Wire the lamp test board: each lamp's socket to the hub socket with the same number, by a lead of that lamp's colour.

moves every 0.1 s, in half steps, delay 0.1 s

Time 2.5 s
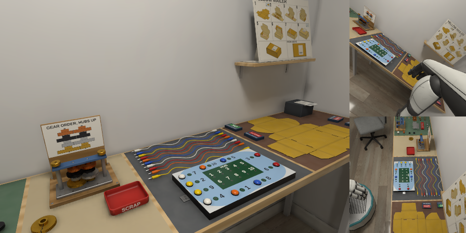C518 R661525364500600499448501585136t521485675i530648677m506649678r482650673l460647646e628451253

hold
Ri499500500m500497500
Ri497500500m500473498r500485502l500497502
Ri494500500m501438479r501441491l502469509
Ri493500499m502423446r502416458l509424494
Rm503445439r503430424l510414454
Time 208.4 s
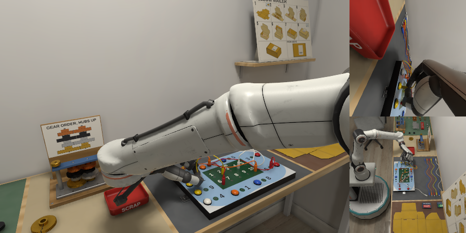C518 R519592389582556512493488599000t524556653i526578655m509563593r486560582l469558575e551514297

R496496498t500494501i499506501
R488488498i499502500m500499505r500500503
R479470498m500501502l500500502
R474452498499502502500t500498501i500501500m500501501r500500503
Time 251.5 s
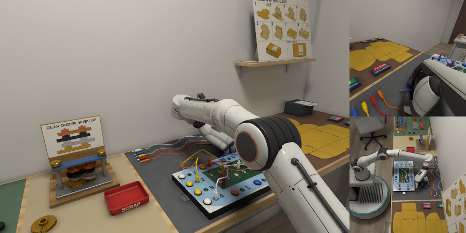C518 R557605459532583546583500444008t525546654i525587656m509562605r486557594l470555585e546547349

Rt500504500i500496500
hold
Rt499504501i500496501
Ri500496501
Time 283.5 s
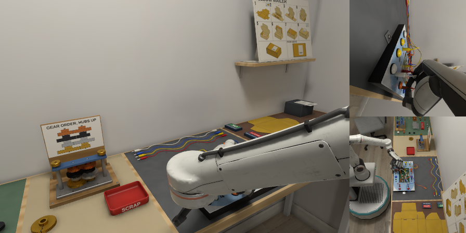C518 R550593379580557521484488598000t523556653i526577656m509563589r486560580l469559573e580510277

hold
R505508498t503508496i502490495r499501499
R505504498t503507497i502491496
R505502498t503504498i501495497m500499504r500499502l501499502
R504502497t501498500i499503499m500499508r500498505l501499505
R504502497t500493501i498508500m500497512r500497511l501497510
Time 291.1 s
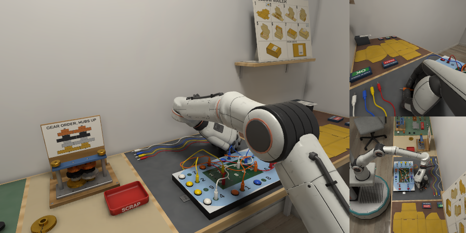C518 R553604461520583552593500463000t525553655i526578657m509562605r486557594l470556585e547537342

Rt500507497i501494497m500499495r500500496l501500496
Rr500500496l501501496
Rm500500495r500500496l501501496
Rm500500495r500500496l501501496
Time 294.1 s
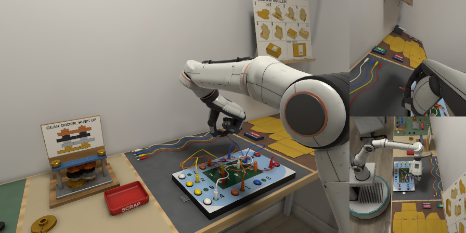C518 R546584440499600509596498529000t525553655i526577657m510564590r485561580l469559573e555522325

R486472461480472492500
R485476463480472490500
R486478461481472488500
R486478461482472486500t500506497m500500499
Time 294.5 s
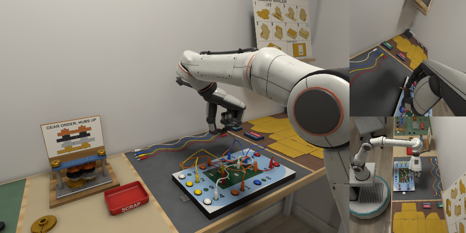C518 R543578431506600494587498550000t525553655i526577657m510564589r485561580l469559573e556520320

R486480461482472486500t500507497
R486486461482472486500t500506497
R486488461483472485500t500504498i500496498m500500501
R487490460486472484500m500499503r500499501l501499501
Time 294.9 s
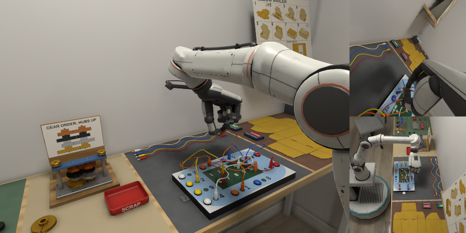C518 R540574422519597484573497568000t524553655i526577657m510564589r485561580l469559573e555518316

R484492460486472484500t500503498m499499504r500498503l501499502
R484494460486472484500m499499504l501499503
R486498461487472482500i501497498r500499502l501499502
R487498460490472481500
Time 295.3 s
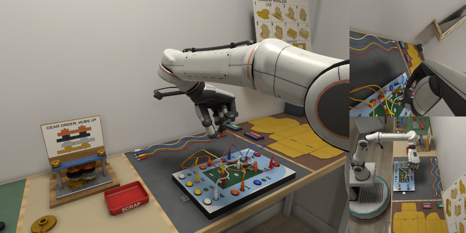C518 R538573413536591480556496583000t524553655i526577657m509563593r486559583l469558575e556516310

R485500459490472481500
R485502459490472479500
R484504460492472480500
R484502460492472480500m500500501r500500501l501500501
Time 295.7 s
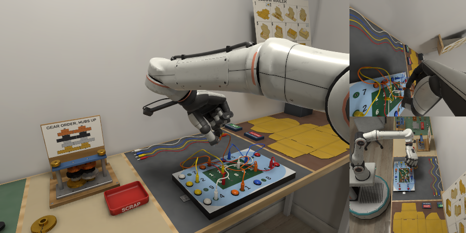C518 R535573405554582483536495593000t524553655i527577657m509563594r486559583l469558576e557514303

R485502459495472479500
R487510460495472479500
R489520465497472480500
R491538475498474481500
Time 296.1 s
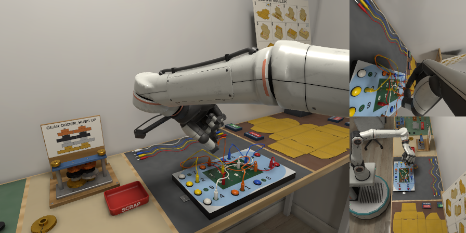C518 R532574397569572493514495599000t524553655i527577657m509563594r486559584l470558576e559512296

R495552484498478481500
R499554493498482486500
R502550496501486489500
R503534499501490494500
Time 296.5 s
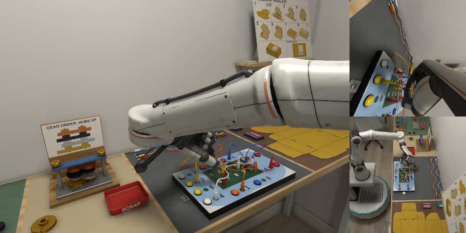C518 R532584395578562505497495600000t524553655i527577657m509563594r486559584l470558576e560511294

R501520498500494496500
R501508498t500504499
hold
R502498501
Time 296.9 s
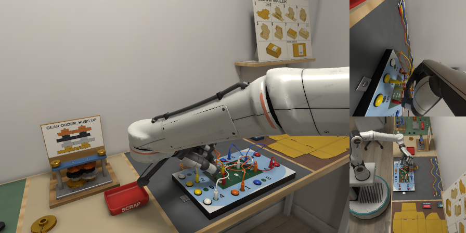C518 R532588395580559509493495600000t524553655i527577657m509563594r486559584l470558576e559511294

hold
hold
R503500499
R503502499501500498500
R501506498501500494500
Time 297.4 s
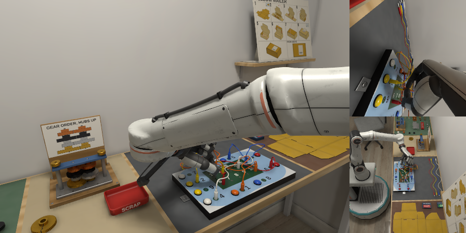C518 R532588395580559509493495600000t524553655i527577657m509563594r486559584l470558576e559511294

R500508500503500490500
R500508500503500490500
R503508499
R503508499
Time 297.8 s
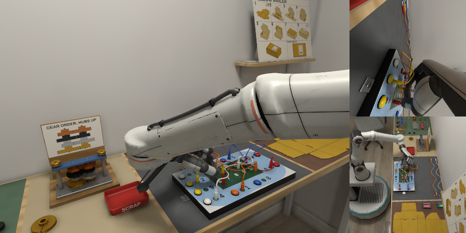C518 R532589395583554509493494600000t524553655i527577657m509563594r486559584l470558576e557512296

R503510499
R502510501
R502506501
hold
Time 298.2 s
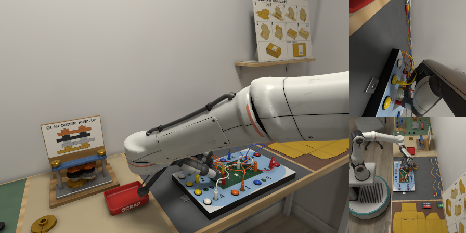C518 R532592395584554509493494600000t524553655i527577657m509563594r486559584l470558576e556512296

hold
hold
hold
R500500496505500503500t501505497i501494497
R498502495512500504500t501507496i501492496m500500498r500501498l500501499
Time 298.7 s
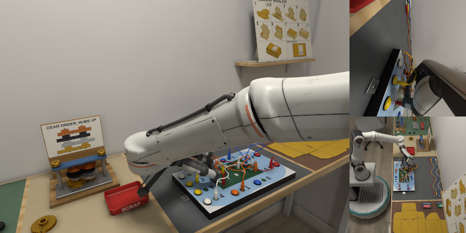C518 R532592395584554509493494600000t524553655i527577657m509563594r486559584l470558576e556512296

R499504497t501508496i501491496m500501497r500501497l500501497
R501508498504500502500t502510495i502490495m500501496r500501496
R503510499t502512495i502489494l500501498
R503510499t503513494i503487493r499501498
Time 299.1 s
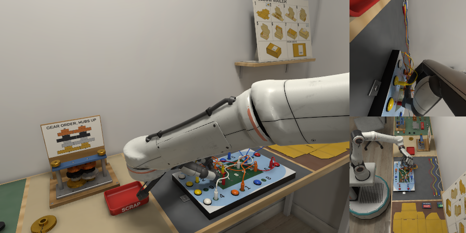C518 R531593395582555513493488599000t523554655i526577657m509564591r486560582l469559574e556512296

Rt504514493i503485491m500500499l500501499
Rt504516492i503484490
hold
hold
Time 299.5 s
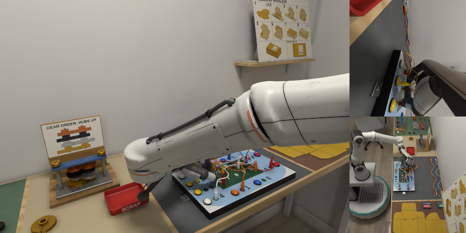C518 R531594395582555513493488599000t523554654i530577658m509564590r485561580l468560573e556512296

hold
hold
Rt505514493i502485491m500500501l501499501
Rt504506497i501494495m500499507r500498505l502497503
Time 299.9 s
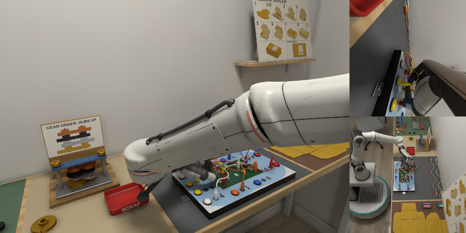C518 R531594395582555513493488599000t522555654i527577658m509564589r485561580l468560573e556512296

Rt503497499i499504498m500497511r501495508l502497509
Rt502494500i498507499m500500509r500498507l501497510
Ri498508500m500500509r500499504
Rt500496501i498505501m500500503r500500503
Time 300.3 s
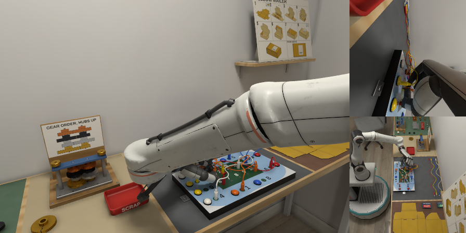C518 R531594395582555513493488599000t524551654i526582656m509562600r486557588l470556582e556512296

Ri499501500m500500503r500500503l501500502
Ri500499500m500500502r500500503
Rr500500503
R503496499t500501500r500500503
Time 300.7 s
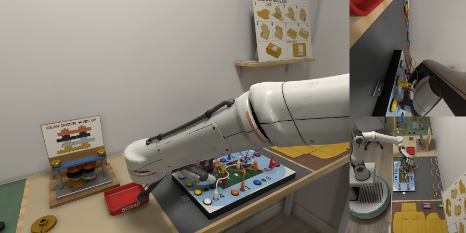C518 R531594395582555513493488599004t524548655i525585657m509562604r486557591l470555585e556512296

R503492499
R506486501499500502500
R509484500
R509484500501500503500
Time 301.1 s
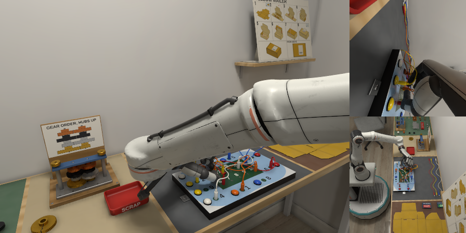C518 R532592395582556513493488599003t524549655i525585657m509562605r486557594l470556585e557512295

R507488499
hold
hold
Rt500502500i500497500
Rt500504500i500495500
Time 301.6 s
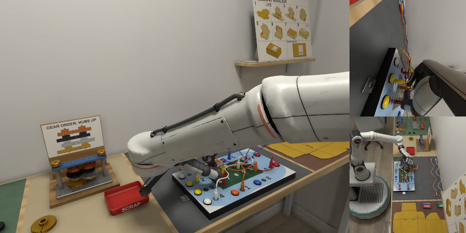C518 R533591395582556513493488599003t524549655i525585657m509562605r486557594l470556585e559512294

Rt500504500i501495500
Rt500504500i501494500
Rt500503500i501494500
Rt500503500i500494500
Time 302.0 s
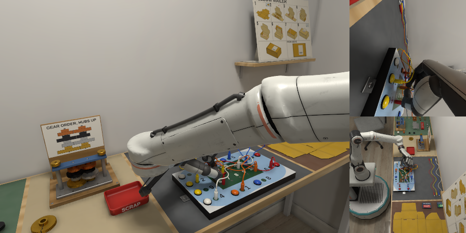C518 R533591395582556513493488599000t524554655i526579657m509562605r486557594l470556585e559512294

Rt500501499i500497498
Rt501507496i501492495m500500497r500500497l500500497
Rt502512494i503488493m500499495r500500496l501500496
Rt502513494i503488493r500500496
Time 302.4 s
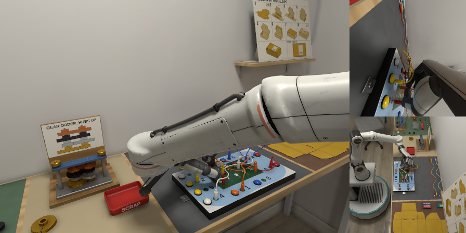C518 R533591395582556513493488599000t524554654i526576657m509562603r486557592l470556583e559512294

Rm500500495r500500496l501501496
R503504499m500500495r500500496
R504510500r500501496l501501497
R504514500m500500496r500501496l500501497
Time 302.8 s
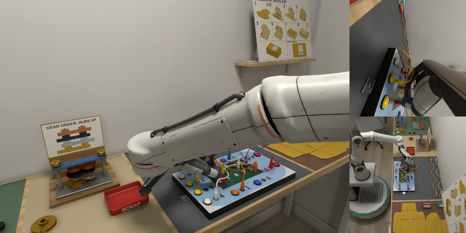C518 R533590395582556513493488599000t524555654i529576656m509561597r486557587l470557579e559512294

R505518498m500500496r500501496l500501497
R506522497
R507524495m500501496r500501496l500501497
hold
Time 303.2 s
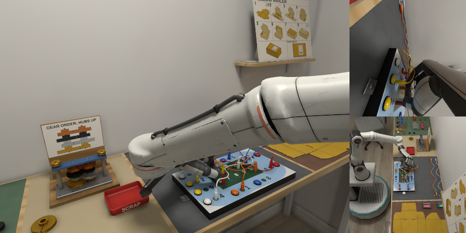C518 R533592395581557513493487599000t523556654i529576655m509561592r486558583l470558575e558512294

hold
Ri500488495m500502499r499502499l500501499
hold
hold
